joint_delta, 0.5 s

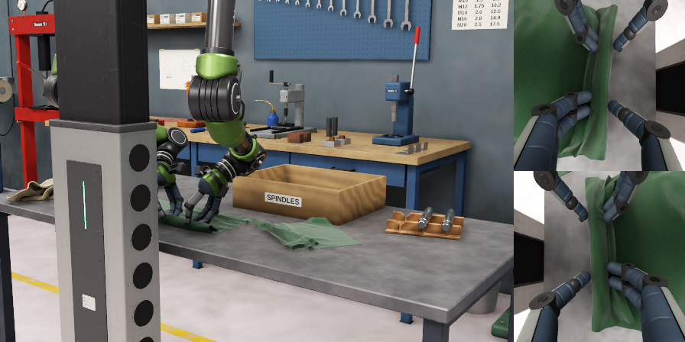R joints -23 -22 90 41 -112 16, 140 -51 29, -23 43 -88, 97 0 -25, 23, tips 0 -21 146, 12 20 146, -12 20 147. L joints -23 -22 90 41 -112 16, 143 51 29, -22 -42 -88, -97 0 25, 23, tips 0 21 145, 12 -19 147, -12 -20 147. Torso joints 839. Base. Camera -1112 -1195 458, 79 59 -17, 60 -80 0

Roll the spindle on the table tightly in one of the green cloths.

R496488533481521496499t500499499i500500500m500500500 L499491527482519492499t500500500i500500500m500500500 B500500500
